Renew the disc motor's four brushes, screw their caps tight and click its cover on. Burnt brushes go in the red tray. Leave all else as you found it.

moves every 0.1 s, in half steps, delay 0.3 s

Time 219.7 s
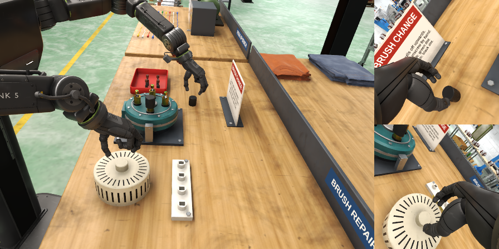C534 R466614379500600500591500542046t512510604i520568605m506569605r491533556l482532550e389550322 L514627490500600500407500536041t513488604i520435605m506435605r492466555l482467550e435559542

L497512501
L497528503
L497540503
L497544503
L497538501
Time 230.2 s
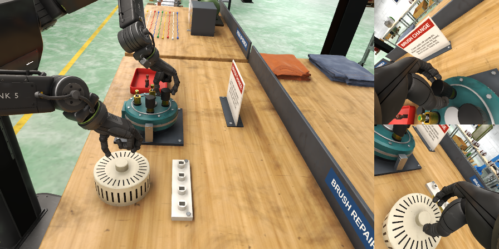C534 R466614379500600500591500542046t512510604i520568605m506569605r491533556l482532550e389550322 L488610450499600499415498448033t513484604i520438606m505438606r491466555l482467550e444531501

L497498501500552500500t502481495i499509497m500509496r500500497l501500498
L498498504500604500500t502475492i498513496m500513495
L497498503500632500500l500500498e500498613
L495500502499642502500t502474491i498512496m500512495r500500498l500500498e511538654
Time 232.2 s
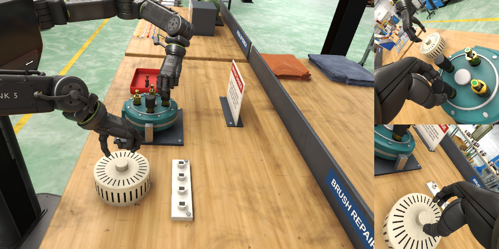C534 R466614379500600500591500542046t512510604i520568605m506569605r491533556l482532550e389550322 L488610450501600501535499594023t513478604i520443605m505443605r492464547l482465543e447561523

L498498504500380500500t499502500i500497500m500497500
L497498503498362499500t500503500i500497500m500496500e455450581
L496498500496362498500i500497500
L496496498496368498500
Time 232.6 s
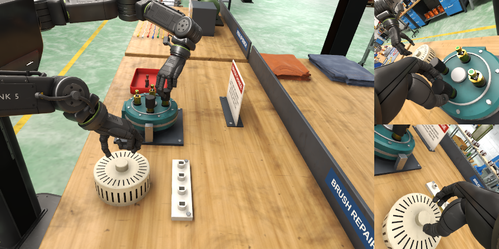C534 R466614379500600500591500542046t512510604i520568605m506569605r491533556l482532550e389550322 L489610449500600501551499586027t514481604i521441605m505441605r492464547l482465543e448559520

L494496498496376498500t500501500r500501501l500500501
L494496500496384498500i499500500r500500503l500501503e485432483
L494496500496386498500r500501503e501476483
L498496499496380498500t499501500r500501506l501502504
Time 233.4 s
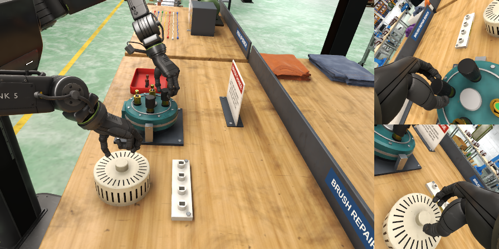C534 R466614379500600500591500542046t512510604i520568605m506569605r491533556l482532550e389550322 L488610450498600501417498555035t513484604i520437605m505437605r492466551l482466546e440541528

L498498499503354499500t500499500i500502500m500502500l501501503e499428331
L497498501503354499500t500495500i500505500m500505500e487436323
L497494503503356497500i500505500m500505500e484464337
L497494501503390499500t500496500i500504500m500504500e487486380
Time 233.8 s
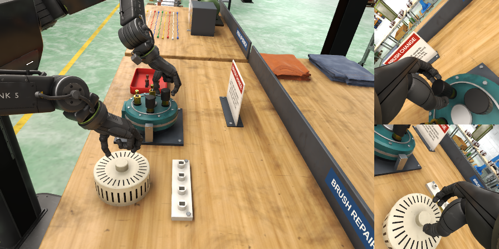C534 R466614379500600500591500542046t512510604i520568605m506569605r491533556l482532550e389550322 L488610449499600499402498478035t512485604i520437605m505437605r492466555l482467548e444536512

L498496499503436499500i500501500m500501500
Lt501490498i499504499m500503499r500500499l500499499
L497498503500492500500t502481494i499509497m500509496r500500497l500500498
Lt503475491i499512496m499512495
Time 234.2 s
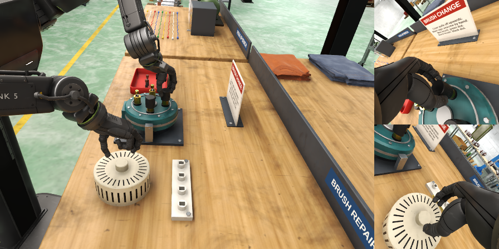C534 R466614379500600500591500542046t512510604i520568605m506569605r491533556l482532550e389550322 L488610450500600500441500419028t512482605i520442605m505442605r492466555l482468550e442527487

Ll501500498
L497498501500516500500t503475491i498512496m499512495r500500498l501499498
L498498504500560500500r500500498
L498498504500602500500t503477493i498512497m500512496r500500498l500500498e496484576
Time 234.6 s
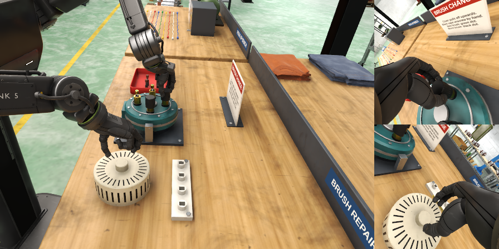C534 R466614379500600500591500542046t512510604i520568605m506569605r491533556l482532550e389550322 L488610449500600500457500410024t512479604i520444605m505443605r492466553l482468548e442527483

L498498504499632502500t502480494i499511498m501510497r500500498l500500498e501498617
L497500503499642502500t501483495i499508498m501508498r500500498e511536654
L497500501497646501500t499487497i499506498m501505498r500500498l500500498e515576677
L497500501498646499500t499491498i499504499m500504499l500499498e504588671
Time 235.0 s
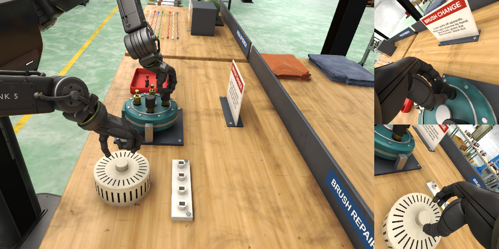C534 R466614378500600500591500542046t512510604i520568605m506569605r491533556l482532550e389550322 L488610449500600500435500424023t513479604i520444605m504444605r492466551l483467546e441525488

L497498503498646499500t499494499i499503499m500503499r499499499e491586650
L497500503499644497500t499493498i500504499
L497500503498638499500t499488497i499506499m500506498l500499500
L498500504496632498500t500482494i499511497m500510496r500499500e491560559
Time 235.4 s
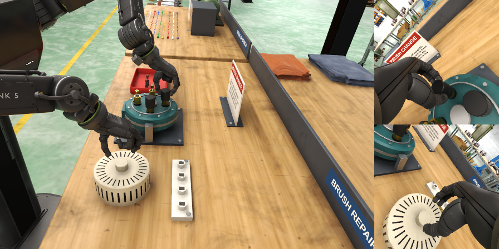C534 R466614379500600500591500542046t512510604i520568605m506569605r491533556l482532550e389550322 L488610449498600500400498495024t513480604i520443605m505443605r492466548l482467544e443533514

L500498504496628498500t501476492i498514496m500514495r500499499
L501498503496628498500r500499499
L501498503496632500500m499514495r500499499
L499500502495638502500t501478492i498513496m499512495
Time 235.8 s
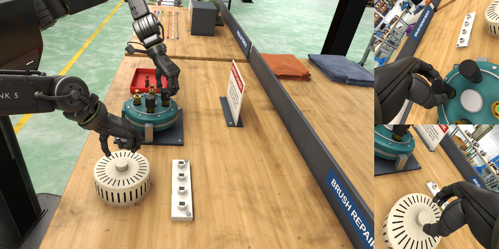C534 R466614379500600500591500542046t512510604i520568605m506569605r491533556l482532550e389550322 L488610449499600502427498568024t512478604i520443605m505442605r491465548l482465543e440543530

L499500502495644502500t500482494i498510497m499510496
L497500501495646502500t499487496i499508498m500507497e549538399
L497498501495614502500t500494499i499504499m500504499e539510406
Lt500501500i500501500m500501500
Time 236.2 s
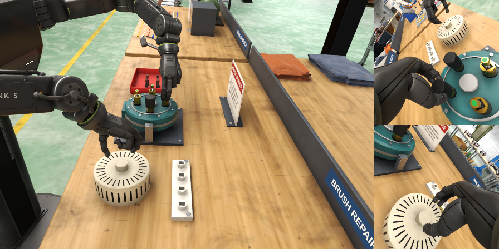C534 R466614379500600500591500542046t512510604i520568605m506569605r491533556l482532550e389550322 L488610450500600502492498600023t513478604i520443605m505443605r492464547l482465543e443556530

L497498501499496502500t500501500i500499500m500499500
L497498503500434500500t499501500i500499500m500498500
L498498504500392500500t499501500i500498500m500498500e466472577
L497498503500372500500t500503500i500496500m500496500
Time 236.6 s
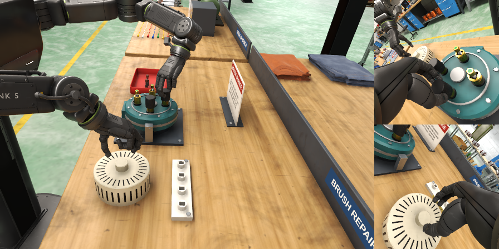C534 R466614379500600500591500542046t512510604i520568605m506569605r491533556l482532550e389550322 L488610449500600500556500583025t514479604i520442605m505442605r492464547l482465543e449560517

L497498501498368499500t500504500i500496500r500502502l500501501e458434558
L496498498498370499500i499496500r500502505l500502505
L496496498496376498500i499499500r500502505
L494496500496382498500r500500502l500500502e481424488
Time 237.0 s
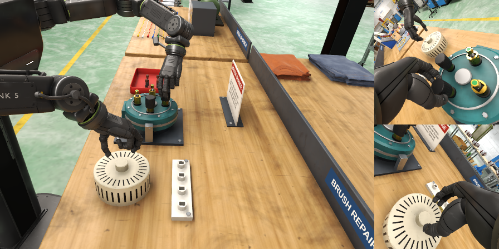C534 R466614379500600500591500542046t512510604i520568605m506569605r491533556l482532550e389550322 L489610450500600502513498599030t513481604i520439605m505439605r492464547l482465543e445556527

L494496500496386498500i500501500r500500502l500500501e497468486
L496498498496380498500l500500501e512498477
L503496499497372497500r500501502
L504496500499364497500r500500502l501500501
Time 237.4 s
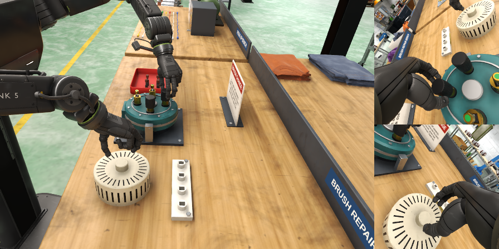C534 R466614379500600500591500542046t512510604i520568605m506569605r491533556l482532550e389550322 L488610450500600502444498583036t513484604i520436605m505437605r492466552l482467548e439542530

L503494499499362497500l501500501e530474402
L499496497501362498500e522450370
L496498498503362499500r500500501l500500501e505426344
L497498501503362499500e488422326
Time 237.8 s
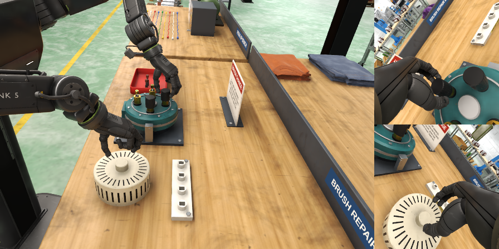C534 R466614379500600500591500542046t512510604i520568605m506569605r491533556l482532550e389550322 L488610450499600500404499527035t513484604i520437605m505437605r492467554l482467549e442541524

L499496502503360497500t500498500i500503500m500503500e486448336
L498494504503360497500t500496500i500505500m500505500e482474345
L497496501503368499500t500496500i500505500e477490352
L496496498500406500500t500499500i500504500m500504500e477496389
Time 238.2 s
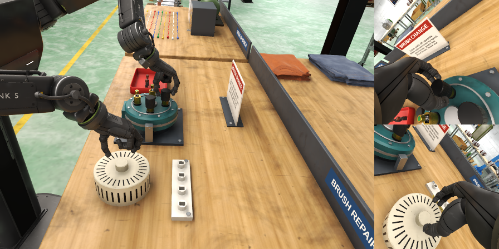C534 R466614379500600500591500542046t512510604i520568605m506569605r491533556l482532550e389550322 L488610449498600499413498451035t513484604i520437605m505437605r492466555l482467550e444531502

L497494497500454500500t501494499i500502499m500502499
L498496499500526500500t502485497i499506498m500505498r500500498l500500498
L497500503499584502500t502475492i499512496m500511495l501500498e501482559
L497500503499624502500t502475491i499513496m500513495r500500497e513492614
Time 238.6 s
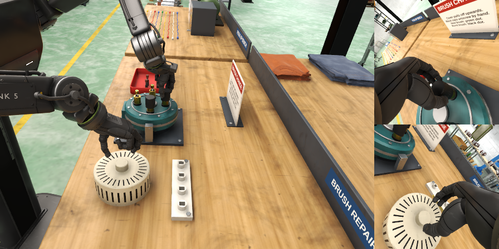C534 R466614379500600500591500542046t512510604i520568605m506569605r491533556l482532550e389550322 L488610450500600500462500407029t512483604i520442605m505441605r492466555l482467550e440527479

L497498503500640500500i499512497l501500498e516504639
L497498501498646499500m500511496r500500498e520532660
L497498501498648499500r500500498l500500498e517562676
L497498501497646501500t500477492r500500498l500500498e513592681
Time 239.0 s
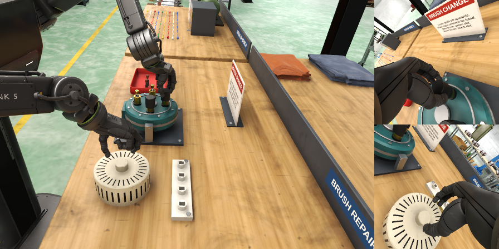C534 R466614378500600500591500542046t512510604i520568605m506569605r491533556l482532550e389550322 L488610449499600500441500419023t514479604i520444605m505444604r492466553l482467548e440524484

L498498504498646499500t500481494i498509497m500509497r500500498e499600664
L498500504498644499500t499486496i498507498m500507498r500500498l500500498
L497500503498642499500t499491498i499505499m500504499r500499498
L498500504498634499500t499493499i499504499m500504499l500499499
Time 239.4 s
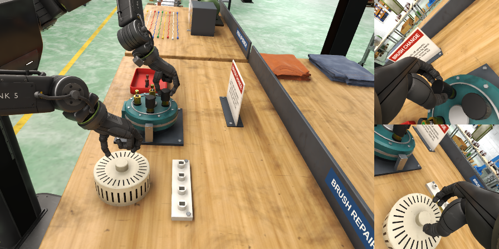C534 R466614379500600500591500542046t512510604i520568605m506569605r491533556l482532550e389550322 L488610449499600500401499489023t514479604i520444605m505443605r492467551l482467546e442531511

L500500504496626498500t499491498i499506499m500506498l500499499e497548538
L501500503496624498500t500486496i499509498m500509497r499499499
L501498503496630498500t501479493i499513496m500512495l500499499
L501500503496638500500t501477492i498513496m500513495
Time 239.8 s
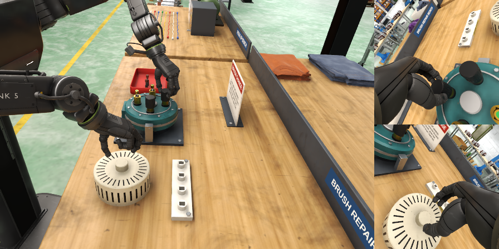C534 R466614379500600500591500542046t512510604i520568605m506569605r491533556l482532550e389550322 L488610449498600502424497564024t513479604i520442605m505442605r492466548l482467544e440542529

L499500502495644502500t501476492i498513496r500499499e542574442
L499498502494634504500
L497498501495608502500t500478492
L497498501495582502500t500481494i498510497m499510497e527512431
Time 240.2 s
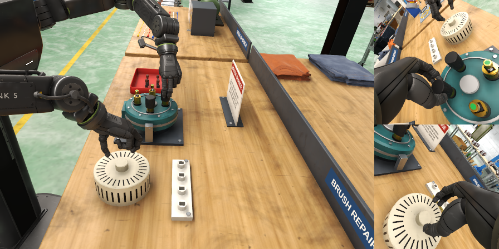C534 R466614379500600500591500542046t512510604i520568605m506569605r491533556l482532550e389550322 L488610449500600503486497599023t513478604i520443605m506443605r491465548l482465543e443554530

L496500500497566501500t500484496i498508498m499508498r500499500e520480432
L494500500499560502500t499487496i499507498m500507498e514438419
L496500500500552500500t499491498i500505499m500505499e504406406
L499498502501534498500t500497500i500501500m500501500r500501500e499420424
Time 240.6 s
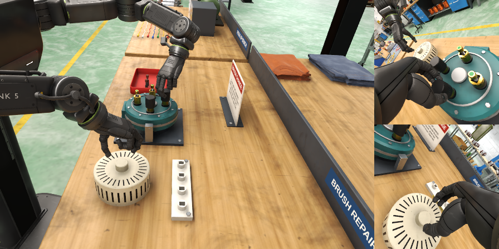C534 R466614379500600500591500542046t512510604i520568605m506569605r491533556l482532550e389550322 L488610449500600501545499589023t513478604i520443605m506443605r491464547l482465543e449561519

L501498503501506498500t501499500i500498500m500499500
L501500503501454498500t501500500i500498500m500498500e491494537
L500500504500406500500i500497500m500497500e480510596
L500500506500372500500t500501499i500497500m500497500e467516625
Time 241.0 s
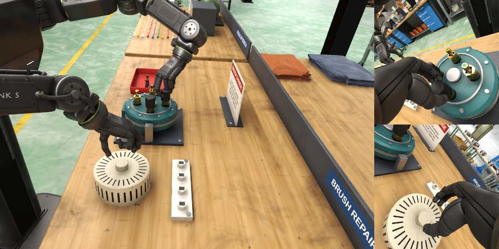C534 R466614379500600500591500542046t512510604i520568605m506569605r491533556l482532550e389550322 L488610449499600500572501569024t512481604i520444605m505444605r492464547l482465543e450549506

L498496506498358499500t500504500i500495500m500495500r500500501l500500501e459508619
L497494501496356498500t500504500i500495500r500500503l500501503e456482590
L497492497496362498500m500498500r500501503l500502505e459450550
L496492494494378498500i499499500r500501506l500501503
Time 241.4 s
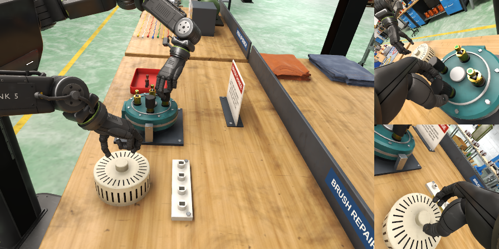C534 R466614379500600500591500542046t512510604i520568605m506569605r491533556l482532550e389550322 L488611450500600501550499586028t513481604i520440605m505440605r492465547l482465543e447548517

L496494494496394498500i500501500m500501500r500501504
L494496498496406498500i500502500m500501500r500500504l501500501e473384430
L496496500498408499500e481418436
L495498502498406499500l500500501e498470464
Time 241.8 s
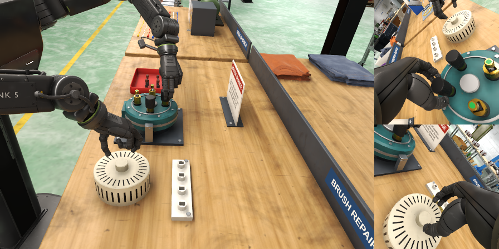C534 R466614379500600500591500542046t512510604i520568605m506569605r491533556l482532550e389550322 L489610450499600502464498593037t513485604i520435605m505436605r492466551l481467547e440541528

L500496500498400499500r500500501l500500501e514516486
L502496501499388497500l500500501e532548490
L504496502499372497500l500500501e545560471
L502496501499362497500l500500501e542536431
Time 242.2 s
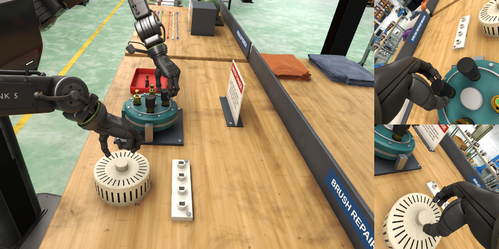C534 R466614379500600500591500542046t512510604i520568605m506569605r491533556l482532550e389550322 L488610450499600501422498562036t513485604i520437605m505437605r492466555l482467548e437526519

L498498499501356498500e528498386
L494498498503356499500e506460346
L494498498503354499500t500499500i500501500m500502500l501500501e494460337
L496496500503354499500t500495500i500504500m500505500e489478344
